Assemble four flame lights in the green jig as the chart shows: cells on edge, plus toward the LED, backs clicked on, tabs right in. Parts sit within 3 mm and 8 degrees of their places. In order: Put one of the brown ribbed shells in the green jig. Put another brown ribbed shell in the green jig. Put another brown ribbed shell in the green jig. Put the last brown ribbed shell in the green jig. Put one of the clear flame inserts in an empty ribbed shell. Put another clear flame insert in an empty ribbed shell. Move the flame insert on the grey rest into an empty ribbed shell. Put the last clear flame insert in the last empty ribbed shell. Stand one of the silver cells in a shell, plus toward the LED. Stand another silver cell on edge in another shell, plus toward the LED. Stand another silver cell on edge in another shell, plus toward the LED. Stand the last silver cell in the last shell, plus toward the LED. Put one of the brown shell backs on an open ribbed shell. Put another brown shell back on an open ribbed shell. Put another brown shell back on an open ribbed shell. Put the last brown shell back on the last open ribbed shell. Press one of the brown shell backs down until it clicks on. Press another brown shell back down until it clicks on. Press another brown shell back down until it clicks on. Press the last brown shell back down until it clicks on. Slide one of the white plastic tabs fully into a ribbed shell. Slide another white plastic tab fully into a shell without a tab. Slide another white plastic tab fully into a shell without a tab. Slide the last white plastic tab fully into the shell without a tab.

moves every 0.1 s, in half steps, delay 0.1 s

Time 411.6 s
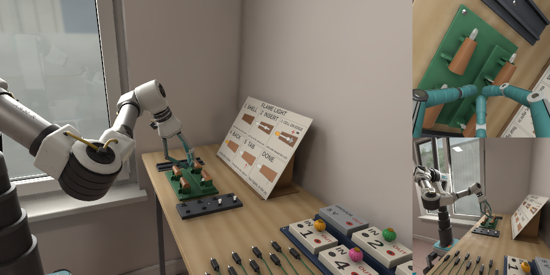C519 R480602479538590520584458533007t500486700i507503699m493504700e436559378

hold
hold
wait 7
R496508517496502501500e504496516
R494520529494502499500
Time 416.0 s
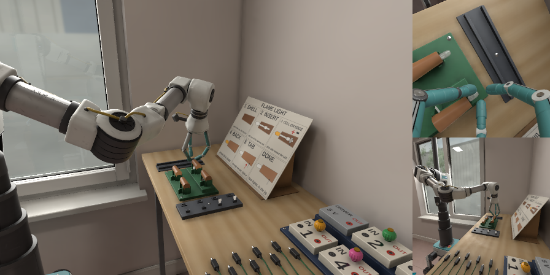C519 R482605502487593534564482575017t500485700i513507699m487508700e442548400

R498512500
R498526500
R500526502
R504512503
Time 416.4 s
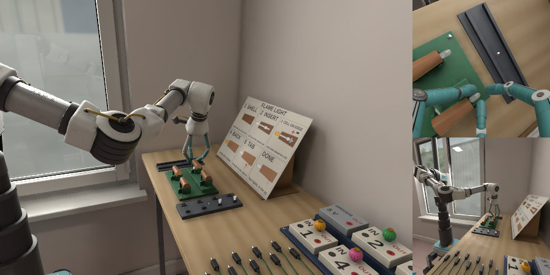C519 R482608502487593533564482575017t500485700i513507699m487508700e442549400

R504500503
R504498503
hold
hold
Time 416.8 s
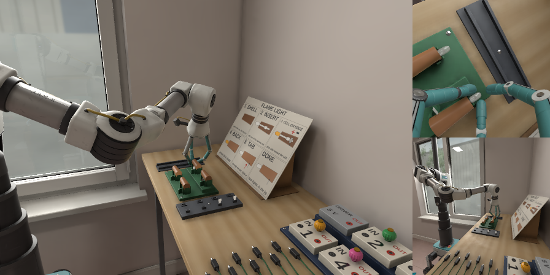C519 R483609502487593534564482575017t500485700i513507699m487508700e442549401

hold
Rt500501499
hold
R496496501
R494496499
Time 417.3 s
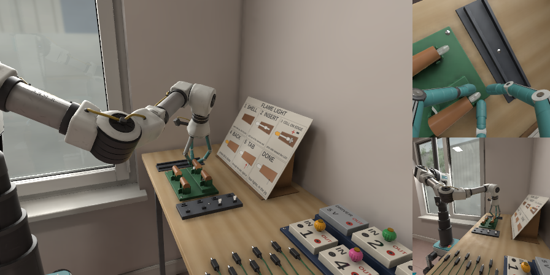C519 R483609502487593534564482575018t500484700i513507699m487508700e442549401

hold
R494498499t500502500
R492496499
R492482499e507490493
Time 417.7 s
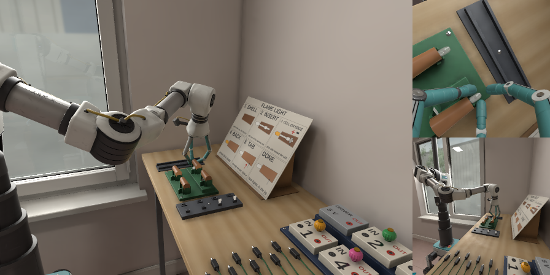C519 R483609502487593534564482575017t500486699i513507699m487508700e442550401

R494464497500502498500t500499500
R493450493497506496500
R492448483495512491500
R487458465490524483500
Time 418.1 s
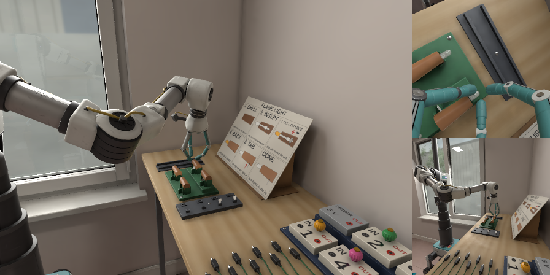C519 R482603501489594533565481574017t500485699i513507699m487508700e443548399

R483470450487534476500
R482484438486544470500
R479494434489548465500
R480504438491546465500
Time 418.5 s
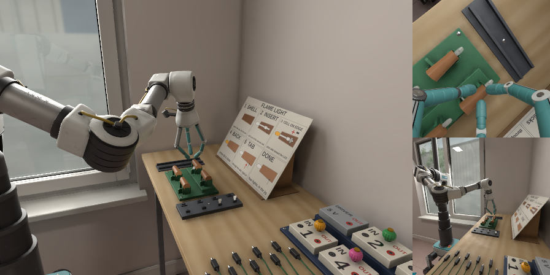C519 R481599492510596526576476560017t500485699i513507699m487508700e443549390

R480512442496542468500
R484518454497534474500
R488520467499526480500
R492514483
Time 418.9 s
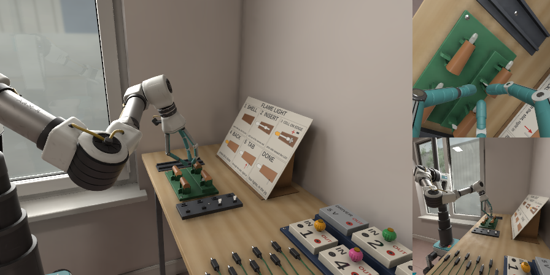C519 R480601481533593519583462542017t500485699i513507699m487508700e439555381

R495506493499506494500
hold
hold
R498498502
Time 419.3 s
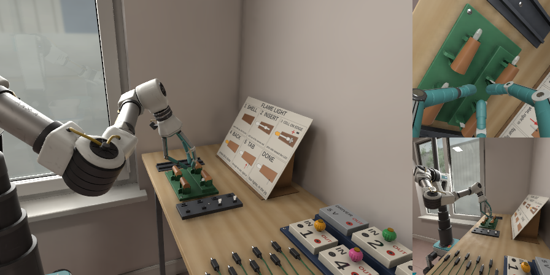C519 R480603479537591517583459538017t500485699i513507699m487508700e437557380

R496496503
R491488509501492506500
R484478516500484512500
R475474527501472522500
R466478537504464530500
R459488544507456535500
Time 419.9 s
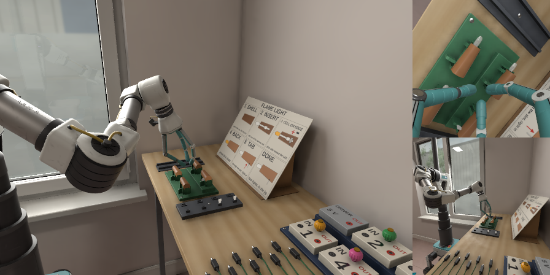C519 R477600482530593520582464545017t500485699i513507699m487508700e439555381

R456498546509452537500
R458518546513452535500
R463538541514458530500
R470548530511468523500
